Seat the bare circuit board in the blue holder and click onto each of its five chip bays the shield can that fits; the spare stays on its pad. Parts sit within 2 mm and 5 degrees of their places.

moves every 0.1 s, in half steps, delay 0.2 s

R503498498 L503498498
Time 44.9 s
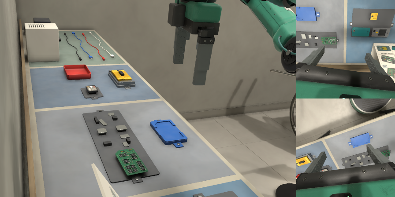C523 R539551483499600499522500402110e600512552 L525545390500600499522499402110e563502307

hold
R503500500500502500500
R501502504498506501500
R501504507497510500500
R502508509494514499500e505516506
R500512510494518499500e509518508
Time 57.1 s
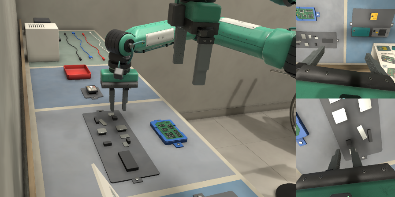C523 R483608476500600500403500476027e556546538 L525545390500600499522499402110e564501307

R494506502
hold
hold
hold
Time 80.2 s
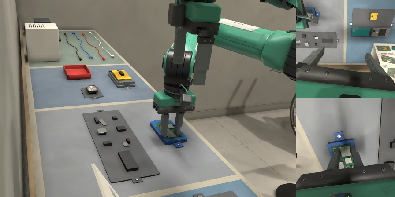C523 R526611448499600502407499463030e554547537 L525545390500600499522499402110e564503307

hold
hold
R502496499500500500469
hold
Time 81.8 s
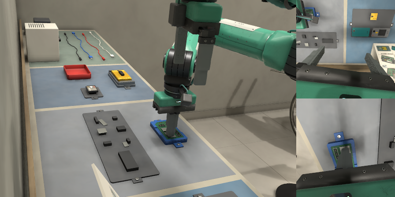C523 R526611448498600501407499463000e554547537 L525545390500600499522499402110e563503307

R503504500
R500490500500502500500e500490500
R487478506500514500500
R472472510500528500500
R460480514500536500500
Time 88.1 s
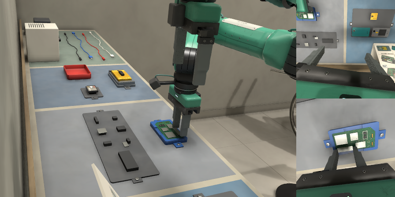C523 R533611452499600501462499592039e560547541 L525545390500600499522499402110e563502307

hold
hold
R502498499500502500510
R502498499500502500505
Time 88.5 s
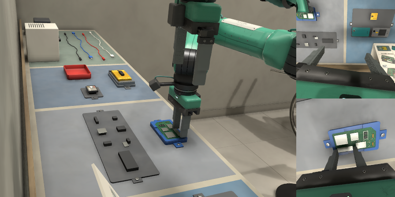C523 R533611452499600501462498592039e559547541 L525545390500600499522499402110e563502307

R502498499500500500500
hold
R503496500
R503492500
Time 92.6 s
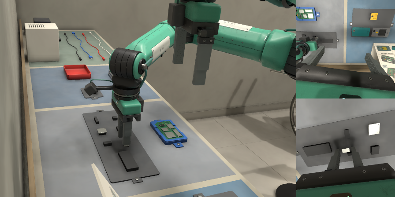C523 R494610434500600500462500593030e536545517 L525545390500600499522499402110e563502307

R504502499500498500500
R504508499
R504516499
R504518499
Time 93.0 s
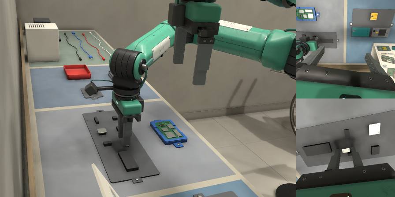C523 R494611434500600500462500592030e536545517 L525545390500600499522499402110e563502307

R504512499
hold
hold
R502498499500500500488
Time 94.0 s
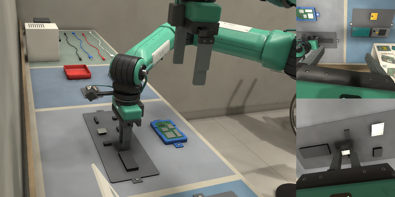C523 R494614434500600500462500592022e536546517 L525545390500600499522499402110e563502307

R509470505500484500500
R517474512500470500500
R522482518500462500500
R525488521500462500500
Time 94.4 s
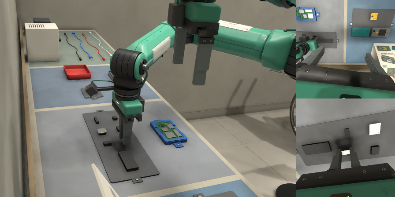C523 R495610434500600500457500590022e537545518 L525545390501600499522499402110e563502307

R526492523500462500500
R526494523500462500500e517494522
R526496523500460500500
R529496523500462500500
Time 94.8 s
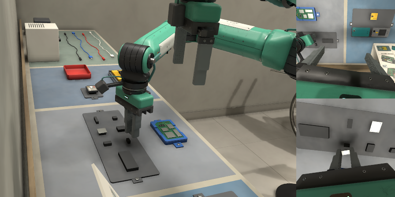C523 R499607439500600500434500575022e541545523 L525545390500600499522499402110e563502307

R529500523502462499500
R527498524502462499500
R526498523500460500500
R526498523500462500500
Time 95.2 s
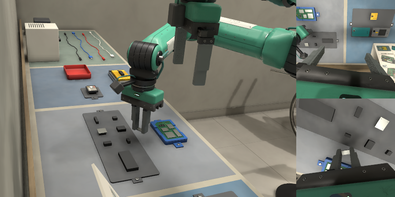C523 R505607444500600500415500553022e545544528 L525545390500600499522499402110e563501307

R526498523500462500500
R526496523500462500500
R527496524500462500500
R527498524500462500500
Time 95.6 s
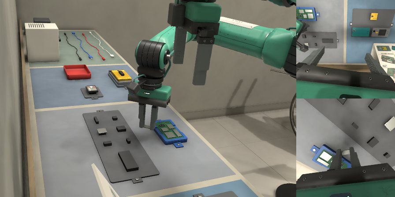C523 R510607450500600501404500527022e550545533 L525545390501600499522499402110e563501307

R527500524500462500500
R526500523500460500500e526498523
R526502523500460500500e526496520
R526506523500462500500
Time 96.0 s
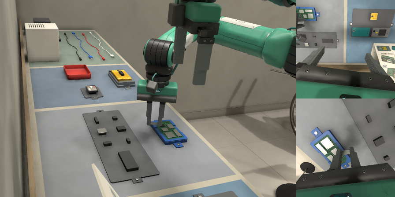C523 R515607455500600501400500498022e556546539 L525545390501600499522499402110e563501307

R522510518500464500500
R517510512500468500500
R511508507500480500500
hold
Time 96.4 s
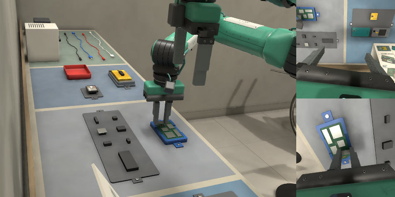C523 R520609460500600501405500470022e562546543 L525545390501600499522499402110e563502307

hold
hold
R502502499501502502500
R502504499501502504500
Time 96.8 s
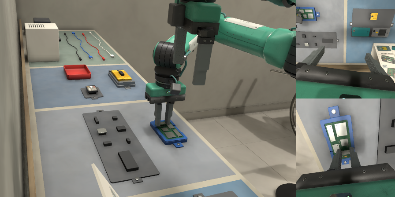C523 R521610461500600501408500462022e563546544 L525545390500600499522499402110e563501307

R502504499
R503502500
hold
hold
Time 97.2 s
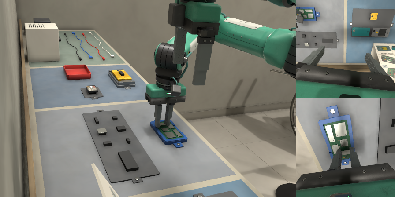C523 R521611461498600501407499462022e563547544 L525545390500600499522499402110e563501307

hold
R502500499500500500510
R502500499500500500505
hold
hold
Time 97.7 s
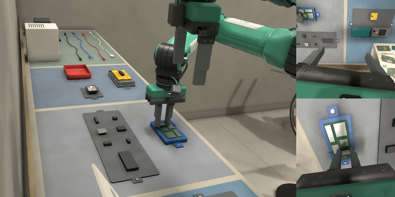C523 R520611461498600501407499462031e564547544 L525545390500600499522499402110e563501307

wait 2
R502498499
R502494499
R502492499
hold
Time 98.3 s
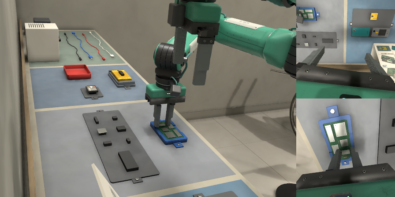C523 R521611461499600501407499462027e563547544 L525545390500600499522499402110e563502307

hold
hold
R502498499500500500473
hold
hold
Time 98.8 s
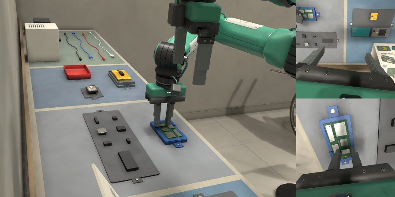C523 R520610461498600501407499462027e564546544 L525545390500600499522499402110e563501307

hold
R503496500
R502496503
R502500503
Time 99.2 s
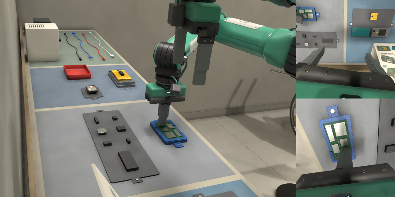C523 R520610461499600501407499462000e564546544 L525545390500600499522499402110e563501307

R501504502
R502506499
R502510499
R502516499
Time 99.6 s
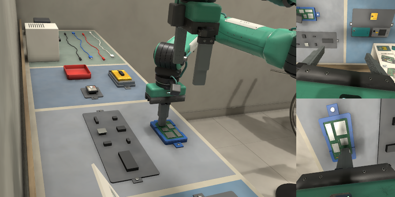C523 R520611462499600501407499462000e564547544 L525545390500600499522499402110e563501307

R502522499
R502524499
hold
hold
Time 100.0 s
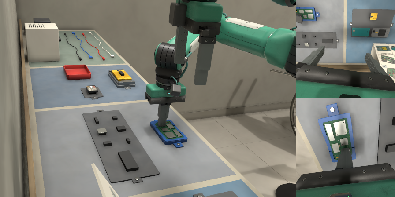C523 R520611462498600501407498462000e564547544 L525544390500600499522499402110e563501307

hold
R502506499
R502486499
R502460499
R503436498
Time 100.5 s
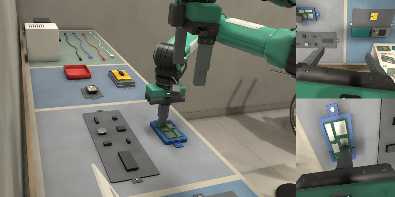C523 R520611462499600501407499462000e564547544 L525545390501600499522499402110e563502307

R506422498501500502500
R504420499501500502540e500476500
R502436499500500500540e500478500
R502458499500500500540e498484497
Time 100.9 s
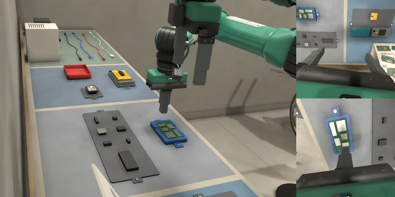C523 R520598462498600501407499462000e564545545 L525544390500600499522499402110e563501307

R502480499500500500540
R502492499500500500540
R503498498500500500540
R503498498501500502530
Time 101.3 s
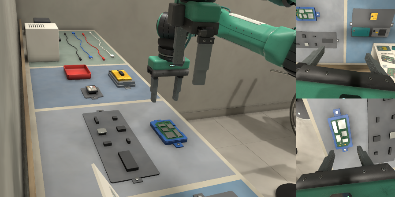C523 R520590462498600501407499462071e565541544 L525545390501600499522499402110e563501307

hold
hold
hold
hold
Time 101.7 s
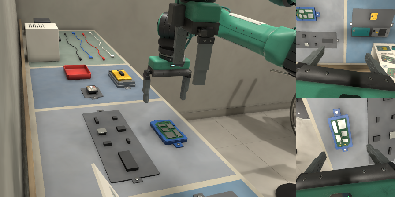C523 R520590462497600502407498463110e565541544 L525545390500600499522499402110e563501307

hold
hold
hold
hold
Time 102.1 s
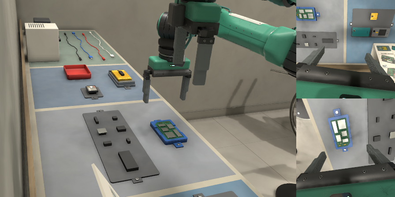C523 R520590462497600502407498462110e565541544 L525545390500600499522499402110e563501307

hold
hold
hold
hold
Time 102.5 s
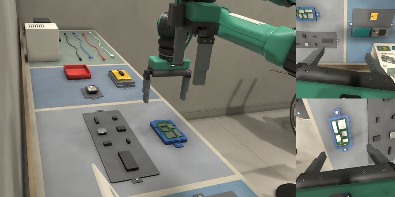C523 R520590462497600502407498462110e565541544 L525545390500600499522499402110e563501307

done
